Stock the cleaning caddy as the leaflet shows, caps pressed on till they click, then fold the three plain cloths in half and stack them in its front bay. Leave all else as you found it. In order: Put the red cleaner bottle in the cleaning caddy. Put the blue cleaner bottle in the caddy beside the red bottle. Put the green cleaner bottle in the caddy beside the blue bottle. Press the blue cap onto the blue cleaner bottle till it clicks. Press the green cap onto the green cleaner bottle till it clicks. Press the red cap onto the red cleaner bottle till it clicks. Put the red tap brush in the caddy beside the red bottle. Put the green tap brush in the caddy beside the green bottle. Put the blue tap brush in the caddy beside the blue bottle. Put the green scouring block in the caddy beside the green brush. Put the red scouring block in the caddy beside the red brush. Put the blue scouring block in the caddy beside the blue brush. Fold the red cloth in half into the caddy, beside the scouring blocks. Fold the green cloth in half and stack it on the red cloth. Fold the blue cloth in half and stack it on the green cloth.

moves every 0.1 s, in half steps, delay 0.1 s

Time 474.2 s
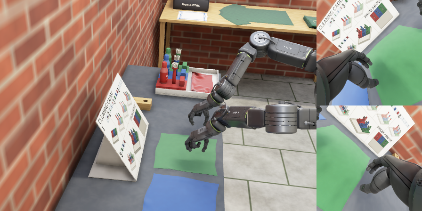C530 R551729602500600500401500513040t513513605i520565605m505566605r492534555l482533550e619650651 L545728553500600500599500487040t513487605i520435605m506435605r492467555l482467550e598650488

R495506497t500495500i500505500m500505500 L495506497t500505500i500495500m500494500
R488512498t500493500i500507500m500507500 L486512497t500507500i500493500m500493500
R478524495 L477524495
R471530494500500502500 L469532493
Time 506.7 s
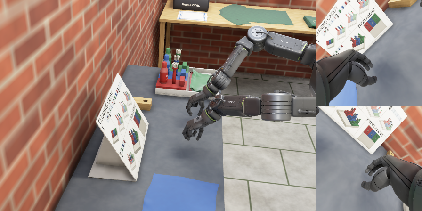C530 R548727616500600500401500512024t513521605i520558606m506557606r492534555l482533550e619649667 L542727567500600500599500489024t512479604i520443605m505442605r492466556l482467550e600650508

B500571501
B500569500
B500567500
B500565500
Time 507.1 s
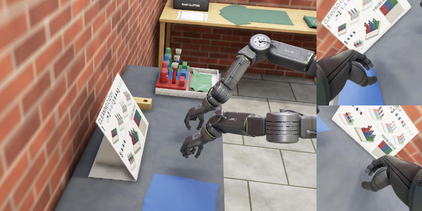C530 R544727586500600500401500512024t513521605i520558606m506557606r492534555l482533550e615649637 L538727537500600500599500489024t512479604i520443605m505442605r492466556l482467550e596650478

B499562501
B499559500
B500556500
B500553500
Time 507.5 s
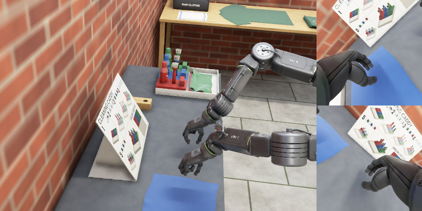C530 R541727561499600500401499512024t513521605i520558606m506557606r492534555l482533550e612649611 L535727511500600500599500489024t512479604i520443605m505442605r492466556l482467550e593650452

B500550501
B500546500
B500542500
B500537500
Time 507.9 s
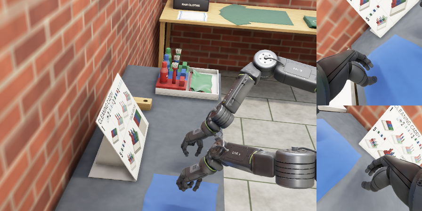C530 R539727540500600500401500512024t513521605i520558606m506557606r492534555l482533550e609649590 L533727491500600500599500489024t512479604i520443605m505442605r492466556l482467550e591650431

B500533500
B500529500
B500525500
B500520500
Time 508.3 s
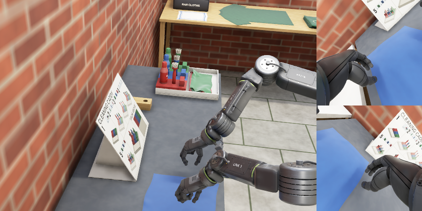C530 R537727527499600500401499512024t513521605i520558606m506557606r492534555l482533550e608649576 L531727478500600500599500489024t512479604i520443605m505442605r492466556l482467550e589650416

B500515500
B500510500
B500505500
hold
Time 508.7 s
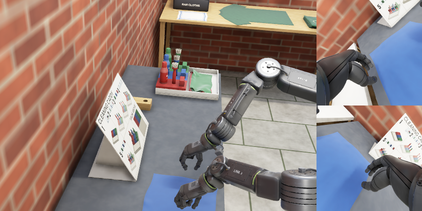C530 R536727521500600500401499512024t513521605i520558606m506557606r492534555l482533550e607649569 L530727472500600500599500489024t512479604i520443605m505442605r492466556l482467550e588650410

hold
R499506504500502500500t500498500i500502500m500502500 L497506503500502500500t500503500i500496500m500497500
R497516505t500492500i500507500m500508500 L493516505t500509500i500491500m500491500
R492528509500504500500t500487500i500513500m500513500 L484528509500506500500t500514500i500486500m500486500
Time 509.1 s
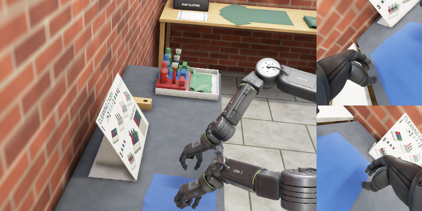C530 R536727522500600500401500512026t513520605i520559606m506558606r492534555l482533550e607649568 L530727472500600500599500488027t512481604i520441605m505441605r492466556l482467550e588650409

R489538512500506500500t500485500i500515500m500515500 L477536513500506500500t500514500i500486500m500486500
R487544514500508500500 L474540517500508502500
R486546516500508502500 L474544517500508502500
R489548514500508502500 L476546515500508502500
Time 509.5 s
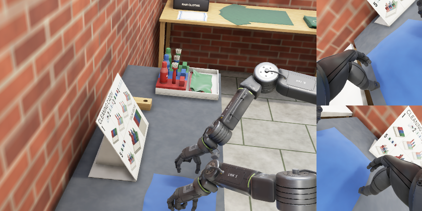C530 R534733523500600500401500516056t512505605i520574606m506573606r492534555l482533550e606653567 L526733474500600500599500485056t512495604i520426605m505426605r492466556l482467550e587654413

R489548512 L477546513500508502500
R492546509500506500500e490532479 L483546511
R497542505 L491544506e499530526
R499534504 L495536503
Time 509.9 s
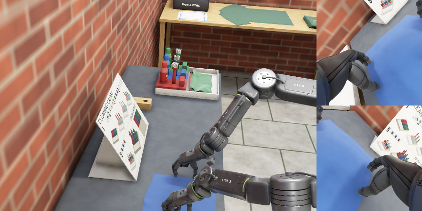C530 R532741525500600500402500519058t512504605i520575606m506574606r492534555l482533550e605658566 L523741476500600499598500481058t512496604i520425605m505426605r492466556l482467550e586660417

R502526502 L500528502
R502516500
hold
hold
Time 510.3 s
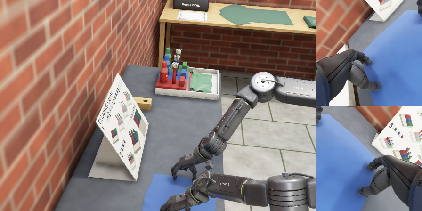C530 R532745526500600500402500520058t512504605i520575606m506574606r492534555l482533550e604661564 L522745477499600500598501481058t512496604i520425605m505426605r492466556l482467550e586663420

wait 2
R504500499 L502500498
R504502499 L502504498
R502504500 L502506498
R502506500 L504506499
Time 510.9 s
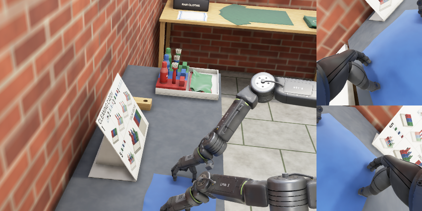C530 R532746526500600500402500520058t512504605i520575606m506574606r492534555l482533550e604661564 L522746477499600500598501481058t512496604i520425605m505426605r492466556l482467550e586664420

R502506500 L504506501
R502506498 L504506501
R502506500 L502506500
R502506500 L502506498
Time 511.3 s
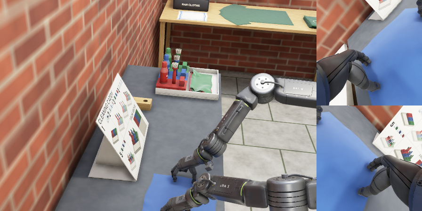C530 R532747526500600500402500520058t512504605i520575606m506574606r492534555l482533550e604662564 L522747477499600500598501481058t512496604i520425605m505426605r492466556l482467550e586665420

R502506500 L502508498
R502508500
R502506500m499500500
hold
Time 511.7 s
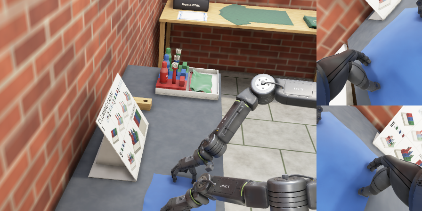C530 R532747526499600500402499520058t512504605i520575606m506574605r492534555l482533550e604663563 L522747477499600500598501481058t512496604i520425605m505425605r492466556l482467550e586665421

R502506500
hold
Lt501500500
hold
Rt501500500
Rt501504500i500497500m500495501 Lt500494500i500506500m500505500
hold
Rt500505500m500495500 L502506498i500506500
Rt500505500i500497500m500495500 Li500505500
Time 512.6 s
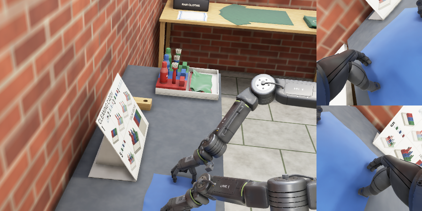C530 R532747526499600500402499520056t512505605i520573606m506574605r492534555l482533550e604663563 L522747477499600500598501481056t512496604i520429605m505426605r492466556l482467550e586665421

Ri500497500 Lt500499500i500505500
R504504501t500505500i500496500m499500500 Li500505500m500502500
Ri500496500 L502504498i500505500m500500501
Rt500505500i500496500 L502504498500500498500i500505500
R502506500t500505500i500496500 L504506499
Rt500505500 Li500505500
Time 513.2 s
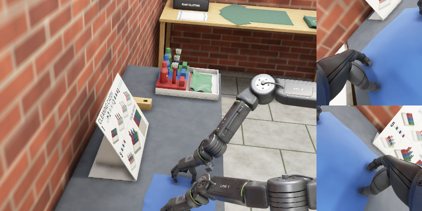C530 R532747525499600500402499520053t512506604i520569606m505574605r492534555l482533550e604663563 L522747477499600500598501481053t512496604i520435605m505426605r492466556l482467550e586665421

R502504500t501500500i500495499 Li500505500
L502506498i500505500
Ri500495500 Li500505500
R502506500i500495500 Li500506500
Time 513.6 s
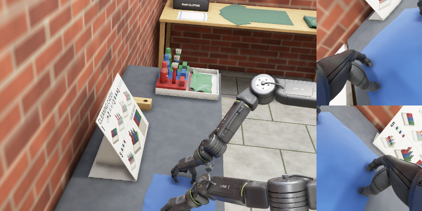C530 R532747525499600500402499520051t512506604i520565605m505574605r492534555l482533550e604663563 L522747477499600500598501481051t512496604i520438606m505426605r492466556l482467550e586665420

Rt500501500 L504506499i500506500
Ri500495500 Lt500498501i500502500m500501500
R504504501i500495500 Lt501486500i499508498m500506499r500500499l500500499
Ri500495500 Lt502475497i499513496m500512498r500500497l501500498
R504506501i500494500 Lt502467493i498517495m499515497
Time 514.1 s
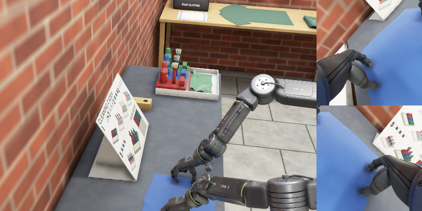C530 R532747525499600500402499520050t512506604i520563606m505574605r492534555l482533550e604663563 L522747477499600500598501481045t512493605i520441606m505430605r492466555l482467550e586665420

Rt501507500i499496499m500497500 Lt503468492i499513496m499513497l501500498
Rt501519498i498490498m500491499r500500498l500500499 Lt503475492i499512497m500512497r500500498l501500498
Rt502530495i498484496m500486498l501500498 Li499510498m500510498r500500498
Rt503533493i498484496m500485497r500500497 L504502499t501491497i498510498m500509499r500500498l500500498
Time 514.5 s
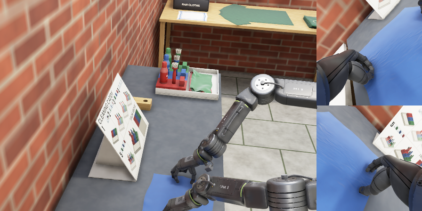C530 R532747525499600500402499520042t512509604i520559605m505570605r492534555l482533549e604663563 L522748477500600500598500481000t514463599i519456602m505446602r492466552l483467548e586666421

R502504502t503530492i499487496m500487497l501500498 Lt501490496i498512496m500507499r500500498l500500498
Rt502518493i499489497m500488497r500500498l501500498 Lt502489495i497513495m500505499r500500498l500500498
Rt501511496i499490498m500490498r500500498 L502500500t500509505i501494502m500496504r500500505l500500504
Rt501511496i499490498m500492499r500500498l500500498 Lt500509506m500498504
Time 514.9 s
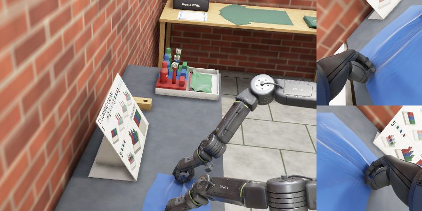C530 R532748526500600500402500520003t514535600i519546602m505555602r492534552l483533547e604663563 L522748477499600500598501481000t513459598i521462602m505453601r492466550l482467545e586666420

Rt501514494i498488496m500492498r500500498l500500498 Lt500508506
Rt502515494i498487496m500492498r500500498 Lt501501503m500501502
Rt502516493i498486495m499491497r500500498l500500498 Lt500498501i500497501m500503501
Rt502517492i498485495m499491497r500501498l500501499 Lt500497501m500503501
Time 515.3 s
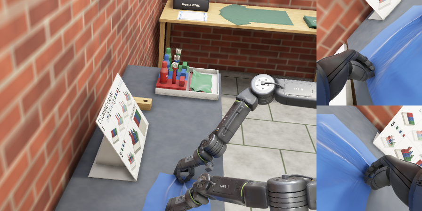C530 R532747526499600500402499520002t514534601i519545604m505552603r492534550l482533545e604663563 L522747477499600500598500481001t512466604i520452605m505452605r492466556l482467550e586665421

Rt502518492i497484494m499490497l500501499 Lt500495500m500504500
R502502498t502519491m500490496 Lt501494500m500505500
Rm500490496r500501499l500501499 Lt501494499m500505500
Rt504520491i497483493m500489496 Lt501498499m500505500
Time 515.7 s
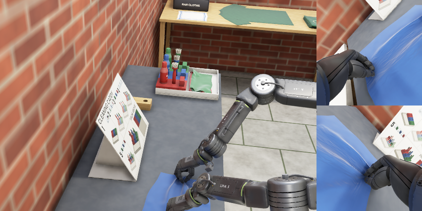C530 R532747525499600500402499520000t511535601i517544605m505550603r492535548l482534544e604663563 L522747477500600500598500481000t512464605i520452605m505456606r492466556l482467550e586665421

hold
Rt505521490m500489495r499501499 Lt501485495i499505498m500505497r500500499l500500499
Rt505522489i495484492m500489494 Lt502474489i498510496m499510494r500500497l500500498
Rt505523489 Lt504468483i497514494m499513491
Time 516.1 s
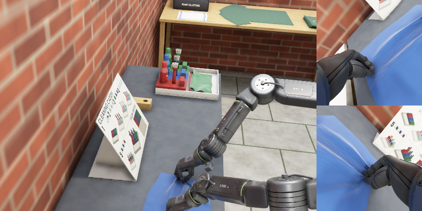C530 R532747525499600500402499520000t511534602i520541605m505550604r492536547l482535543e604663563 L522747477499600500598501481000t514460604i520453605m505458605r492466555l482467550e586665421

Ll501500498
Lr500500498l501500498
Rm498488494 Lr500500498
Lt504476486r500500498l500500498
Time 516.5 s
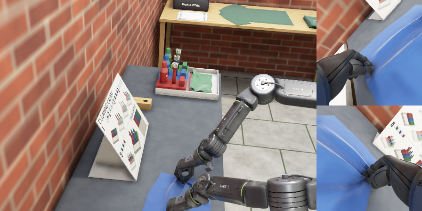C530 R532747525499600500402499520000t511535602i521541605m506550604r491536547l482535543e604663563 L522747477499600500598501481000t513453602i519452605m504463602r492466552l483467547e586665421

Lt505478487m500505497r500500498l500500498
Lr500500498
Lr500500498l500500498
Lr500499498l500499498
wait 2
Lr499499499l500499499
